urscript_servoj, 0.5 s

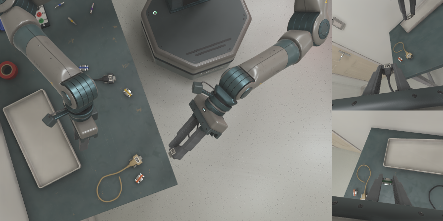R joints 11 77 -3 114 56 -92 -76, 521 -633 126, 32 -32 -89, -94 -18 -28, 30. L joints 59 -11 -62 82 36 -54 151, 644 -372 169, 41 -78 -48, -78 -4 -62, 33. Torso joints 664. Camera 668 -414 1161, -14 5 -99, 34 94 0
servoj([0.2004, 1.3416, -0.0556, 1.9905, 0.9816, -1.6127, -1.3284]) # right
rq_move(195) # right
servoj([1.0248, -0.1851, -1.0856, 1.4274, 0.6277, -0.9377, 2.6331]) # left
rq_move(189) # left
set_torso([0.664])

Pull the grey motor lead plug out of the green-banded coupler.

servoj([-0.2421, 1.3578, 0.2683, 1.8054, 0.9423, -1.5755, -1.6379]) # right
rq_move(255) # right
rq_move(255) # left
